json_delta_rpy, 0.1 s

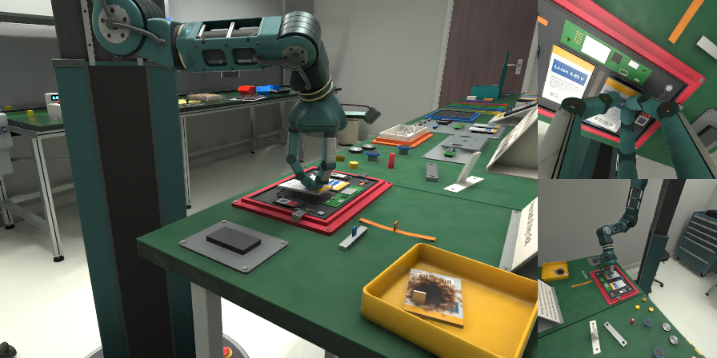R 189 328 848, 0 0 -100, 59 -81 0, 6, tips 0 -19 152, 7 4 151, -7 4 151. Base. Camera 753 66 1054, -91 28 -31, 30 95 0

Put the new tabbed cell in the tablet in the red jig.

{"arm": {"position": {"x": 0.9, "y": -0.7, "z": -1.0}, "rotation": {"roll": 0.2, "pitch": 1.6, "yaw": 0.0}, "grip": 0.08}}
